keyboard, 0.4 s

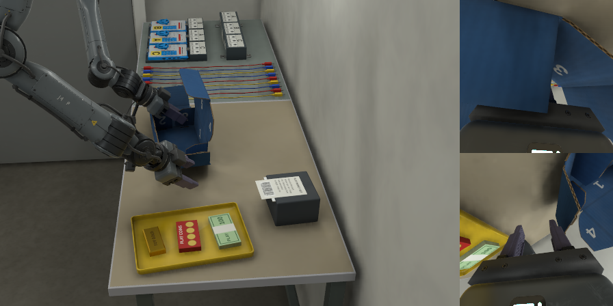R -104 841 1162, 53 70 48, -19 -45 87, 52. L -152 877 1513, 74 65 16, -21 1 98, 7. Base. Camera 913, 0 56 83, 100 0 0

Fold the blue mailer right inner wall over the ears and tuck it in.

R> a2 r6 w19 q1 L> x1
